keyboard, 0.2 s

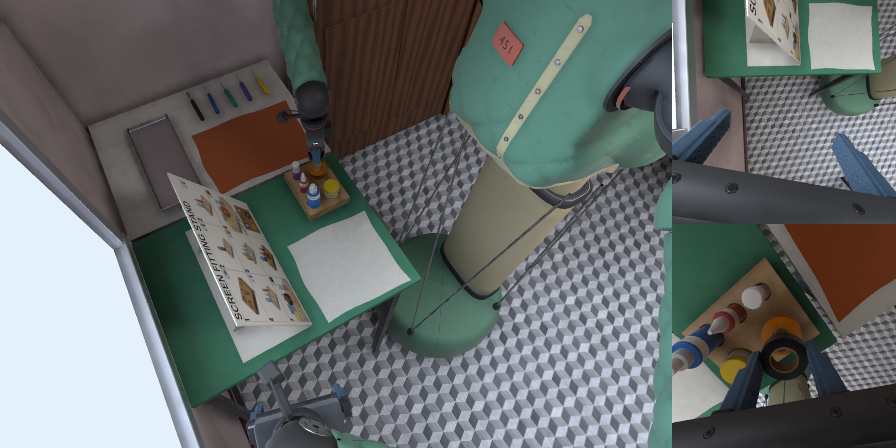R -58 960 765, 0 100 0, -9 0 100, 46. L -56 699 74, -10 92 39, 97 0 25, 110. Base. Camera 1880, 0 87 48, 100 0 0

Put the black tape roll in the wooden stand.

R> d3 f8 s2 x10
